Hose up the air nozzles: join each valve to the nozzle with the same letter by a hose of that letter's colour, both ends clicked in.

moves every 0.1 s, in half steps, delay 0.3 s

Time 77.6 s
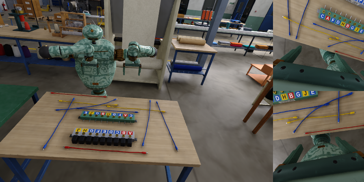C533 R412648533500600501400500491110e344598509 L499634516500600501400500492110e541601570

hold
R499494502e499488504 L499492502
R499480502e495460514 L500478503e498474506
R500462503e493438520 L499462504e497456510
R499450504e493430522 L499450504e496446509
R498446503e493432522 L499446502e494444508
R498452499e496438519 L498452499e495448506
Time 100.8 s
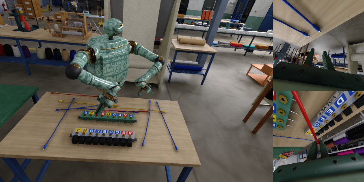C533 R441680440450571449571500430011e412602443 L547695539560571537447500585028e559622564

R484528505e480532503 L448522446499488502500
L462518461
R500500500 L475512474498496499500
L488506489
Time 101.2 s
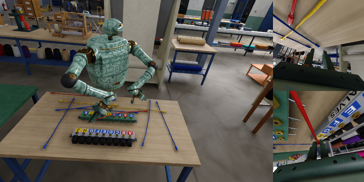C533 R431694440446571455564499423011e406614443 L530700521555570545437499578028e542627547

hold
hold
L500498500
hold
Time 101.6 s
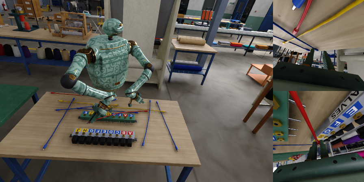C533 R431694440446571455564499423011e406614443 L528701518555570545436500577028e537629544

R497500498 L501500488500506500496
R492500494 L504500471500518500500
R484498491 L508498449500530500500
R480498487 L511498428500540500500e478516493
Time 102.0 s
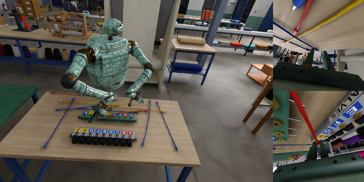C533 R431694439446571455564499423011e406614443 L528701517556570544438500578024e537629544

R481498486 L512498427500544500500e479518494
R484500488 L511498436500538500500
R487500490 L509498452500530500500
R492500494 L507500468499522502500
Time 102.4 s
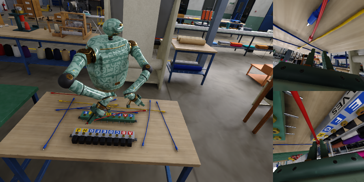C533 R428694437446571455564499423011e401614443 L530701504565571528461499592024e532633543

R495498496 L504500481497512500500
L500500493498506499500
L498498499500502500500
hold
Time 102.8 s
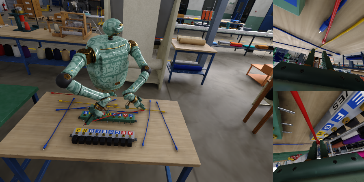C533 R426694435446571455564499423011e399614444 L532701495568571517477500597024e531635543

hold
L498502503500494500500
L495506506500490500500
L491506508498486499500
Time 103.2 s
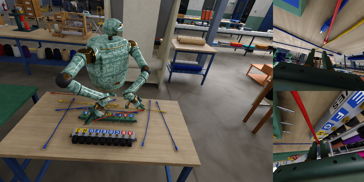C533 R426694435446571455564499423011e399614444 L532701495569571516478500597024e531635543

L491504508498486499500
L495504506500490500500
L498502503500494500500
L499500502500496500500
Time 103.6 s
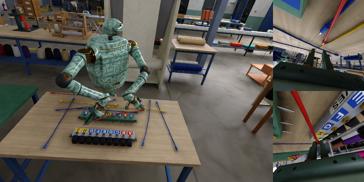C533 R426694435446571455564499423011e399614444 L530702497567571523468500595024e528636542

L499500502
hold
hold
L499512504500498500500
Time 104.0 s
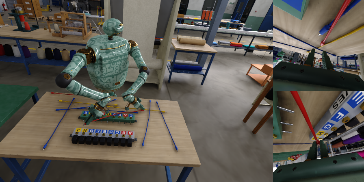C533 R426694435446571455564499423011e399614444 L530703497566571524465500594024e527636541

L500524507500496500500
L501530506500496500500
L499530504
L499524502500498500500
L499518502
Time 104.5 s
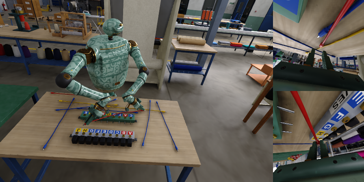C533 R426694435446571455564499423011e399614444 L530707498566571526463500593024e525639542

L500512500
L499510502
hold
hold
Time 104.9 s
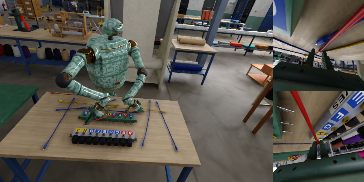C533 R426694435446571455564499423011e399614444 L530712498565571527462500593024e523641542

L500502500500500500476
hold
hold
L502502501
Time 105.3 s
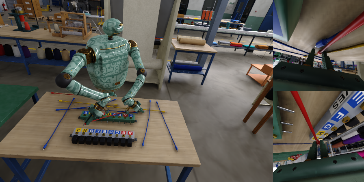C533 R426694435446571455564499423011e399614444 L530712498566570527462500593024e522642542

hold
hold
R500488500504504491500 L503496500491494506500
R503476500507508480500 L505488496482488511500
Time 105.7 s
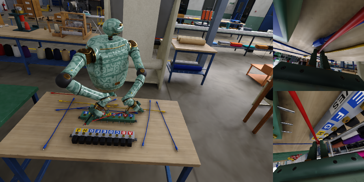C533 R426694435446571455564499423011e399614444 L530712498566570527462500593011e522642542

R508462503510512470500 L510478490474482518500
R510454507513514462500 L512470484468476523500
R516452512517516458500 L516464475464474525500
R523456520517516458500 L521464466465474524500
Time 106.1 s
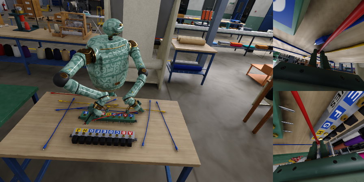C533 R426691435452578460560496420011e390610445 L530711497560576524457506590011e529639544

R532460524514516458500 L522464457465474524500
R540466530514516458500 L522464447464474525500
R547474538517514458500 L521464438464474525500
R553480542516514459500 L518464433465474524500
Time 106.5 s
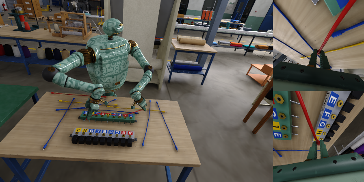C533 R431680438476593474548488413011e374607450 L534703491541590512438518576011e540634549

R550488540514512465500 L511470438471478518500
R540494530509508474500 L506478452478486513500
R522498517505504486500 L502488474487492508500
hold
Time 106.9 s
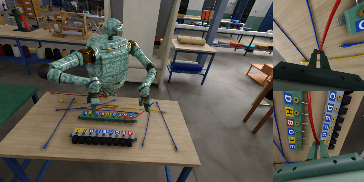C533 R441675446503599485533485407011e369606453 L539695477523597494420522556011e543631550

hold
hold
hold
hold
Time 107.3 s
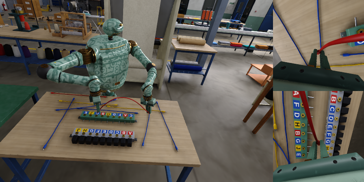C533 R446675449511599489529486405011e369606453 L539693472518597487416522550011e543631550

B500500497
B500500484
L497498500 B500500466
B500499451
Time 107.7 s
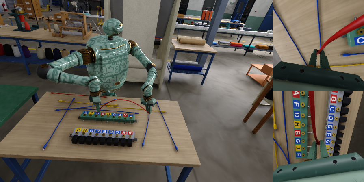C533 R445675449511599489529486405011e368606453 L539693472519597487416522550011e543631549

B501499443
B501499441
B500499448
B500500460
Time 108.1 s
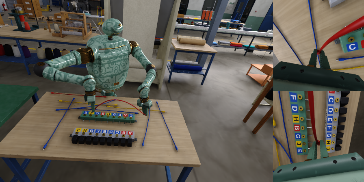C533 R431675449510599487518486403011e353606464 L527693461517597485423522559011e539631536

R500498503 B500500477
hold
hold
hold
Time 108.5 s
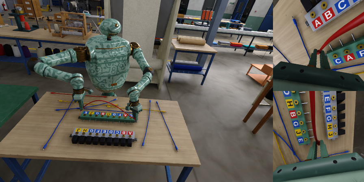C533 R413675452508599486504486401011e340606476 L509693450515597483432522570011e533631524

hold
hold
R518500513500504490500 L490490483495494506500
R541502526500508477500 L480482460486488515500
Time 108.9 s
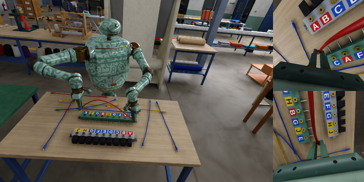C533 R414675452508599486504486401011e340606476 L510693450515597483432522570011e533631524

R566510532502510467500 L468478439479482522500
R584520535503512460500 L464476425474478528500
R591528536502514457500 L456480422472474531500
R588534536504514455500 L452488427472474531500
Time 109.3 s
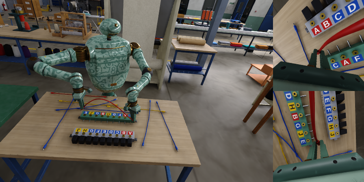C533 R420675456518597486498486401011e341607476 L507691444509597478426521564011e529630522

R578540533504512455500 L451496438472474531500
R564542528502512457500 L456504452470474530500
R543538520503512462500 L468512469474478525500
R523530512503510470500 L484516485479484522500
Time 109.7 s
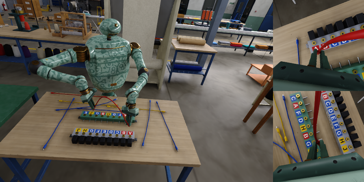C533 R439682463546588484484491402011e345614472 L497687428493591460412513545011e521631519

R510522507502506477500 L492514494485488516500
R502514504501504486500 L498510499492492511500
R498506503500502493500 L500506500496496505500
R497502500
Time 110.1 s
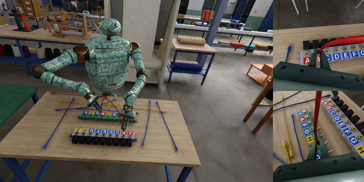C533 R447690466565574482474499403011e345621474 L491690422484581443405502530011e522637522

L499500502
hold
hold
hold
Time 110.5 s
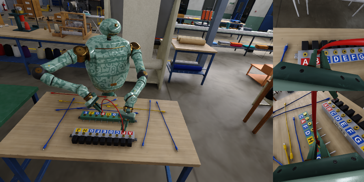C533 R447691466568571481473500404011e344622475 L491691422483579441404500527011e522638523

hold
R499498502
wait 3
R502508501 L503508500
R503516502 L505516496
R503518502 L504520498
R502516501 L503518500
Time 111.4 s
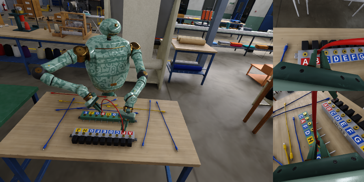C533 R447692466568571481473500404011e344622475 L491692422483579441404500527011e522638522

R499514502 L502514501
R500510500 L499508502
R502508501e506500495 L499508502
R500508503 L500508500
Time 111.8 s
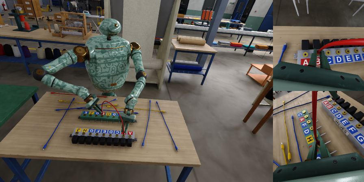C533 R447696466568571481473500404011e345624475 L492696421483579441404500527011e520639522

R499508502 L500510500
R499510502 L499510502
R500510503
hold
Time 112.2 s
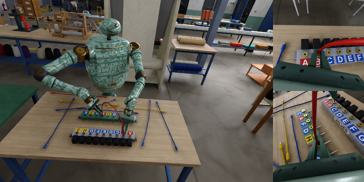C533 R447697466568570480473500404011e346625474 L492698421483579441404500527011e518639522

hold
R500516503 L500514500
R500524503 L502522501
R500526503 L500528503
R500530503 L500530503
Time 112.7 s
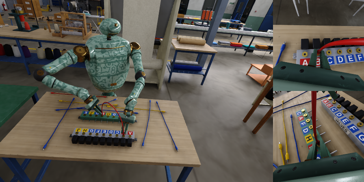C533 R447698466569570480473499404011e346626474 L492698421483578440404500527011e518639522

R499532502 L500532503
R498532503 L500534503
hold
hold
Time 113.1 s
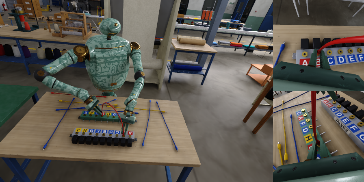C533 R447700466570568479473498404012e346627475 L492699421483577438404501527011e517640522

hold
L502514504500500500500
L502504504493500502500e532512514
R498522503 L501502506495500504500e524506508
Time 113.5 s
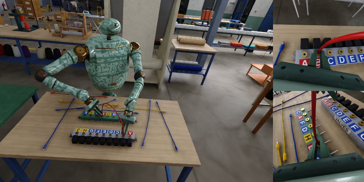C533 R447701466570568479473498404011e346627475 L492700421483577438404500527011e517640522

hold
hold
hold
hold
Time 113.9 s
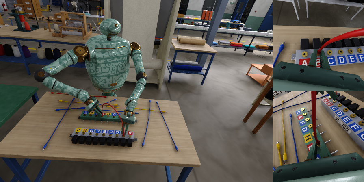C533 R447701466570569480473499404011e346627475 L492700421482573435404500527011e521642524

L499508504
L499516504
L499524504
L499530504
L501534506
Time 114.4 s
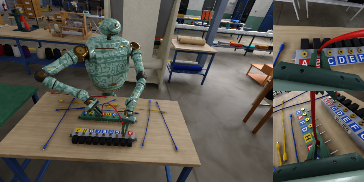C533 R447701466570569480473499404011e346627475 L492700421482573434404500527011e521642524

L501534506
L501528506
hold
hold
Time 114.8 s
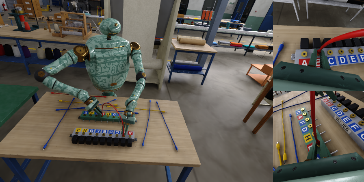C533 R447701466570568479473499404011e346627475 L492701421482572433404500527011e520643525

R499512504 L499516504
R499502504 L500504503
R499498504 L500498503
R499494504 L500494503
L500492503
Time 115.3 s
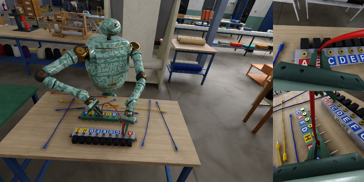C533 R447701466569570480473500404011e346627475 L492701421481573435404500527011e521643525

hold
hold
R500498503 L500496503
hold
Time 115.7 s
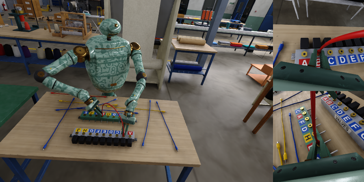C533 R447701466568571481473500404011e347627474 L492701421482574436404500527011e521642524

hold
hold
R500498503500500500517 L500498503500500500517
hold
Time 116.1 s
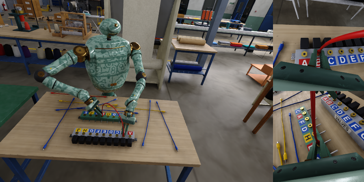C533 R447701466568571481473500404011e347627474 L492701421482574436404500527011e521642524

hold
L500502503
R494496501 L501496506
R486484505 L502482514
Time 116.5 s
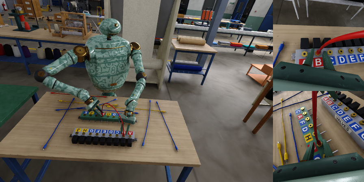C533 R447700467568571481473500404028e347627474 L492701421482574436404500527028e521642524

R480470507499498502500 L504470521
R475458506495494506500 L508464526504500498500
R477444498492490514500 L509460532510498497500
R484422481486482522500 L508454543518498496500
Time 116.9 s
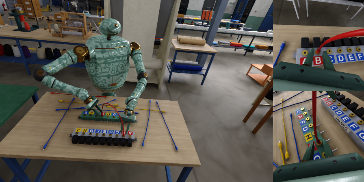C533 R445697467568571481473500404028e344623475 L492697424482574436404500527028e526642526

R492408464482474531500 L508452556525498496500
R500406450482472534500 L507456570528498496500
R508410439483474532500 L509464582526498495500e546472512
R514416428482474531500 L509472592526498495500e548472516
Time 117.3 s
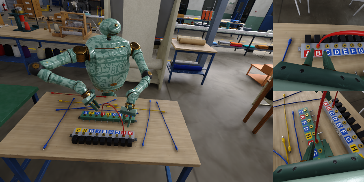C533 R441681463558579481487487402028e341613476 L494688433485582445403499526028e535639528

R520422420480474533500 L507476600528498496500e546474519
R528428416480474533500 L508480609531498496500e544472521
R534438415480474533500 L509484614531498496500
R535452416479474534500 L507488618531498496500
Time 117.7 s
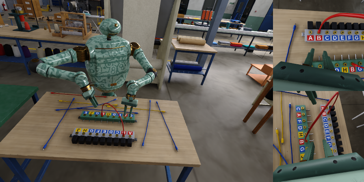C533 R443663448542589480512473404028e349605468 L496681453489592461403498524028e545633532

R535464424480476533500 L506490612529498494500
R532478441485480526500 L506496592526498495500
R523490460488486519500 L504498565520498497500
R510498480 L500498533
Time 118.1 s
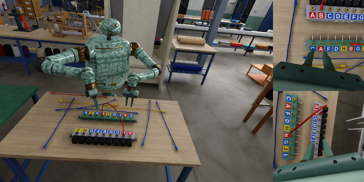C533 R450652431524594474538467414028e367598459 L498678478493598481402498522028e554627538

hold
R500500500498500499500 L499500502503500500500
hold
hold
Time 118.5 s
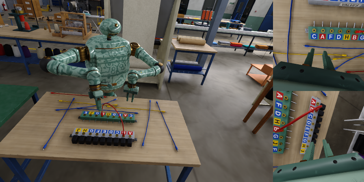C533 R453650425517594471546466418028e374596457 L499677486495599489402497521028e557624539

hold
hold
L497500500
hold
hold
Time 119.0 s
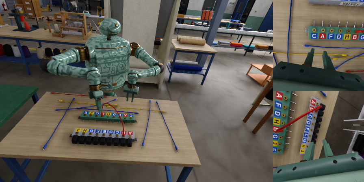C533 R454651425518594471546466418028e374596457 L499678486495599490402497521028e557624539

hold
B502503500
B506510500
B511519500
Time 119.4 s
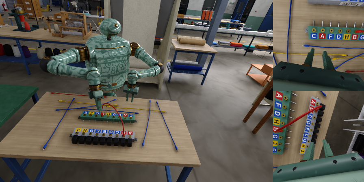C533 R454651425518594471546466418028e373596457 L499678486495599490402497521028e556624539

B515527500
B518533501
B521538501
B523541501
